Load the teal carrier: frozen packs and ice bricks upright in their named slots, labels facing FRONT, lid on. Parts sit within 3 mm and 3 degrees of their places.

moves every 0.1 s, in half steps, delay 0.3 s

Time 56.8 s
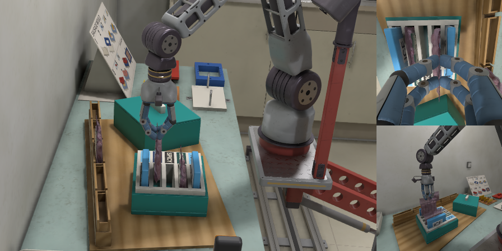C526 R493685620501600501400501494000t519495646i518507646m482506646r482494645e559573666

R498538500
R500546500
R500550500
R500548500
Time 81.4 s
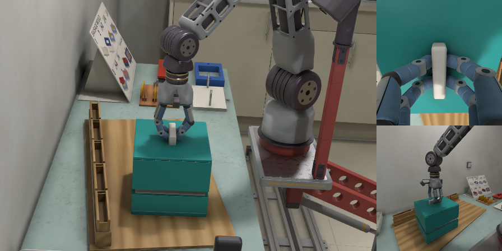C526 R503689628498600500400498493012t519486646i518514646m482514646r482486645e567570672

R500512500
R500512500
R500512500
R500512500
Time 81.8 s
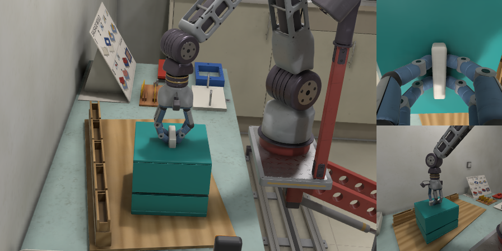C526 R503692628499600500400499493012t519486646i518514646m482514646r482486645e566570671

R500514500
R500518500
R500522500i500457471m500457471r500541473
R500526500
R500530502
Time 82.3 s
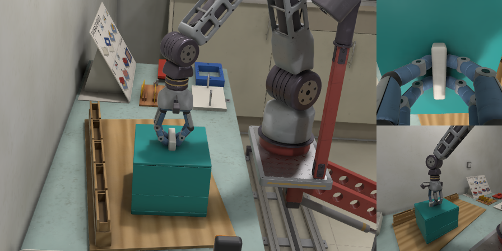C526 R503693628498600499400498493012t519486646i518514646m482513645r482486645e565571671

R500536502
R498502500
R500500500
hold
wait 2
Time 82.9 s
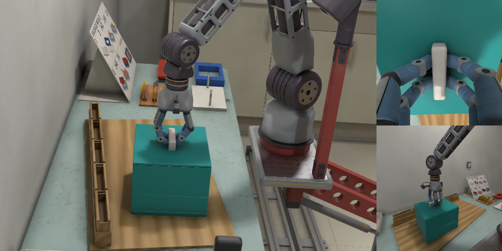C526 R503693628499600500400499493012t519486645i518514646m482513646r482485645e565571671

hold
R500500500
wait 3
R500502500t500527485i500462477m500462476r500536478
R500504500t500512495i500482493m500482493r500517493
Rt500499500i500499500m500499500r500501500
Ri500501500m500501500r500500501
R502504500r500500499
R502500500t500500499r500500499
R500488500t500498500i500501500m500501500r500499500
R500470500t500494500i500506500m500507500r500494500
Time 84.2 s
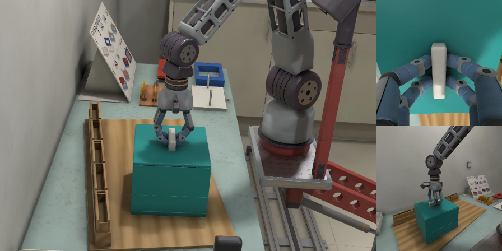C526 R503693628498600500400498493017t519484646i518517646m482516646r482483646e565571671

R500446500t500490501i500511500m500512500r500489501
R500428500t500488501i500512500m500513500r500487501
R500428500t500488501i500512500m500512500r500487501
R500438500t500488500i500511500m500511500r500488500
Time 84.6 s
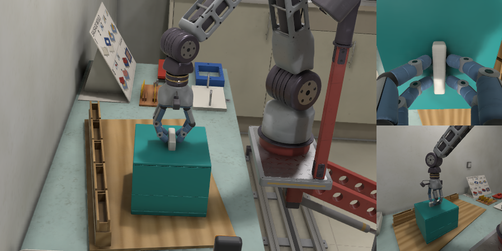C526 R503687628498600500400498493028t519478646i518522646m482522646r482478646e568570673

R500454500t500488500i500511500m500511500r500488500
R500470500t500490500i500510500m500510500r500490500
R500486500i500507500
R500496500m500504500
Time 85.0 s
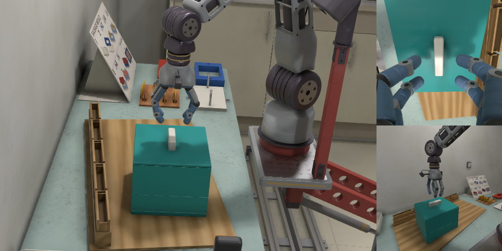C526 R503674628498600500400498493057t519463647i518536647m482536647r482463647e574568677

hold
hold
hold
hold
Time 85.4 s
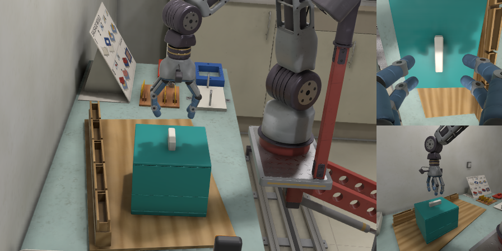C526 R503672628498600500400498493069t519457647i518542647m482542647r482457647e574568677

hold
hold
hold
hold
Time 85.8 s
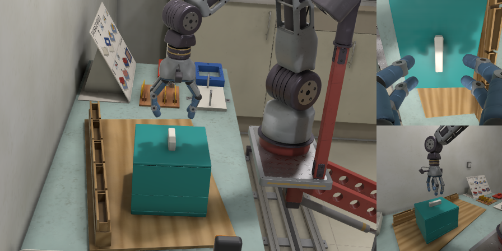C526 R503672628498600500400498493070t519457647i518542646m482543647r482457647e574568677

hold
hold
hold
hold
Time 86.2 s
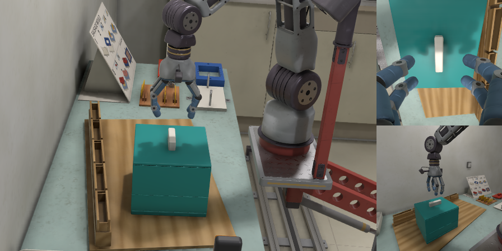C526 R503672628498600500400498493070t519457647i518542646m482543647r482457647e574568677

done
